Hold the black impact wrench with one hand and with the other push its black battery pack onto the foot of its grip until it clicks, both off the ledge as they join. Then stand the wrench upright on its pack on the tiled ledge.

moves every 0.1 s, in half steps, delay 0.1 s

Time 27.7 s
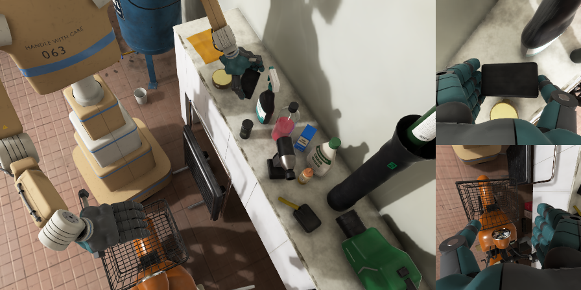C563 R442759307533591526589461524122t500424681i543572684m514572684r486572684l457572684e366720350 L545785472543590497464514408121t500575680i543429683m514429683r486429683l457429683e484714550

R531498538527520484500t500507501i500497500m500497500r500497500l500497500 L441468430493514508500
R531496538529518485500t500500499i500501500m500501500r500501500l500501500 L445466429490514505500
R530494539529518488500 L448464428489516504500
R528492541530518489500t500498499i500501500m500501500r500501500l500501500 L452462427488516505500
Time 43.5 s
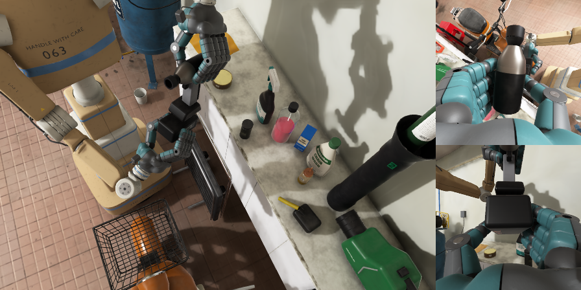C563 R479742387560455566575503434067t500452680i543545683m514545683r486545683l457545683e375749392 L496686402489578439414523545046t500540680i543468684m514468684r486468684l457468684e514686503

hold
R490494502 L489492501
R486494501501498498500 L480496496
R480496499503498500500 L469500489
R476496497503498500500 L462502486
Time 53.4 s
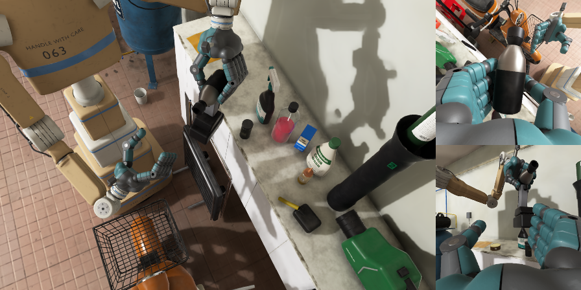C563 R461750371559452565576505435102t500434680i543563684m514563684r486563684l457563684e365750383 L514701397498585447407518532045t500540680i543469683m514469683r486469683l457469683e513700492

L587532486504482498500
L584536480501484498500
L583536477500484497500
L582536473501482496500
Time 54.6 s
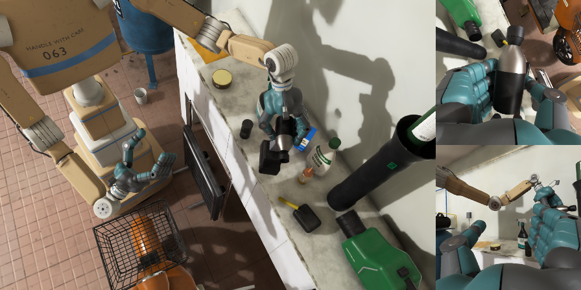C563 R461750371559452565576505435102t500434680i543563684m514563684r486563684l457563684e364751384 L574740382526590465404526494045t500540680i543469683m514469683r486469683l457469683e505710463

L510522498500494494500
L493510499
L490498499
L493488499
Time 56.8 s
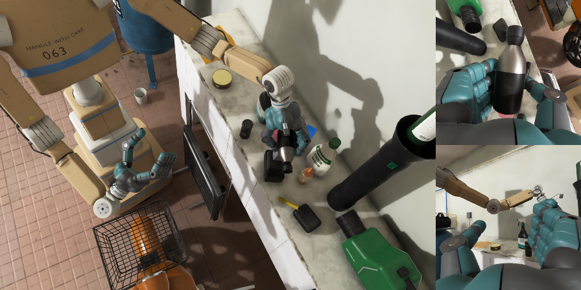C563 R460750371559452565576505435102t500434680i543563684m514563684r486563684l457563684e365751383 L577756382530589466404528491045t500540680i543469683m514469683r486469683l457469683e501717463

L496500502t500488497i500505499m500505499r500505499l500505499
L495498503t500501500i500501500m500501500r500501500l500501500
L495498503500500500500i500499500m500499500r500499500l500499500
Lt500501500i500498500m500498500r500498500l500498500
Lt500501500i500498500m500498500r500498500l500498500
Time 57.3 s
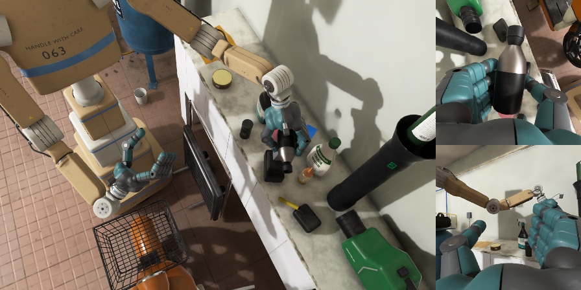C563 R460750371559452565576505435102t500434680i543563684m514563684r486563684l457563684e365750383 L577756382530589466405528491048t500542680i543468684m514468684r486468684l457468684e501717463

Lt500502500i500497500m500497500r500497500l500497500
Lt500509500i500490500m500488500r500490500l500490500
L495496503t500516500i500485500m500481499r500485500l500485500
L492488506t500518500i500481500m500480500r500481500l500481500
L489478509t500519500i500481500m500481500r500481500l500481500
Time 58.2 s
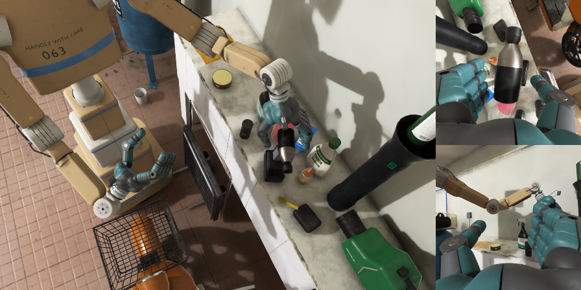C563 R460750371559452565576505435102t500434680i543563684m514563684r486563684l457563684e365750383 L574749385530589466405528491106t500568681i543436684m514436684r486436684l457436684e502717467

L474430527
L477440523
L484454518
L487468512
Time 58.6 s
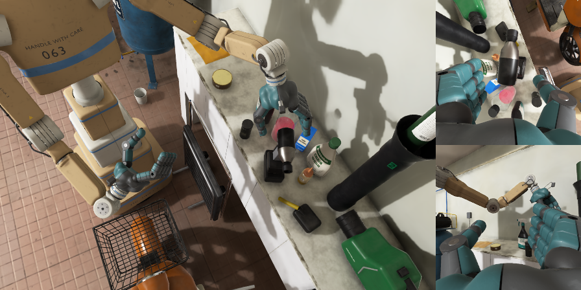C563 R460750371559452565576505435102t500434680i543563684m514563684r486563684l457563684e365750383 L569735391530589466405528491114t500571681i543431684m514431684r486431684l457431684e506713472

L492482506
hold
L496496502
hold
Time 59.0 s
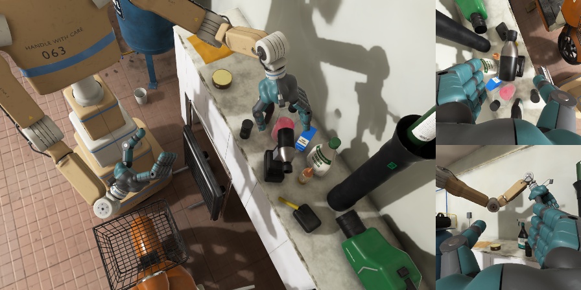C563 R460750371559452565576505435102t500434680i543563684m514563684r486563684l457563684e365750383 L569732391530589466404528491114t500571681i543431684m514431684r486431684l457431684e506712473

hold
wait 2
L499494502
hold
hold
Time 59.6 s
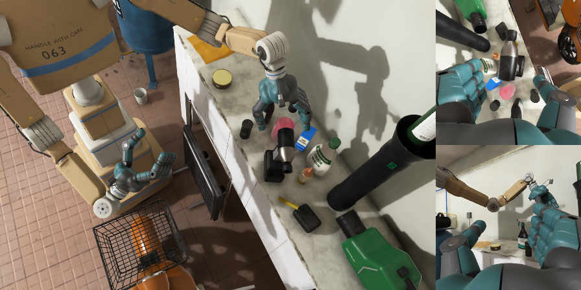C563 R460750371559452565576505435102t500434680i543563684m514563684r486563684l457563684e365750383 L569732392529589466404528491114t500571681i543431684m514431684r486431684l457431684e506712473

hold
hold
hold
hold
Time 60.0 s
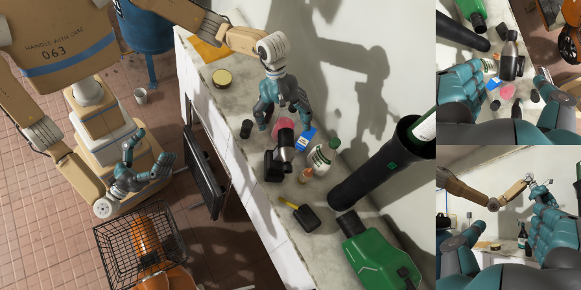C563 R460750371559452565576505435102t500434680i543563684m514563684r486563684l457563684e365750383 L569732392529589466404528491114t500571681i543431684m514431684r486431684l457431684e507712473

hold
hold
hold
hold
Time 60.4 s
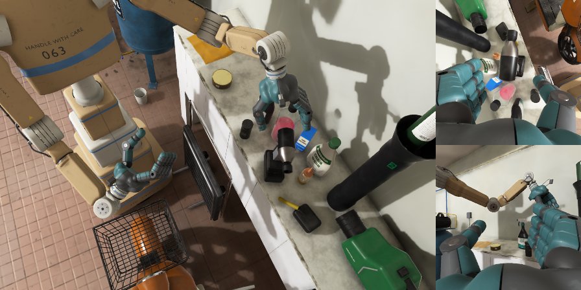C563 R460750371559452565576505435102t500434680i543563684m514563684r486563684l457563684e365750383 L569732392529589466404528491114t500571681i543431684m514431684r486431684l457431684e507712473

done
